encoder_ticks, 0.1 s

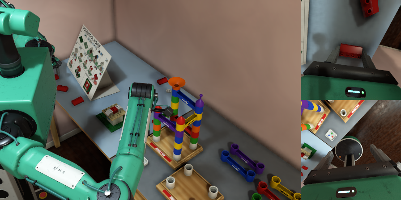R joints 96 39 -83 117 99 -98 79, 484 -129 368, 0 0 -100, 0 -100 0, 110. L joints 75 127 -135 93 102 -33 -95, -20 738 19, 0 0 -100, -78 -63 0, 62. Torso joints 669. Base. Camera 436 -921 1234, 7 75 -65, 100 -8 2
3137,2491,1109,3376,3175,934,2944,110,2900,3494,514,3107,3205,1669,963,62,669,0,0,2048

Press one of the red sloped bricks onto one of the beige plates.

3137,2492,1109,3377,3175,935,2944,110,2885,3504,535,3119,3206,1660,962,52,669,0,0,2048
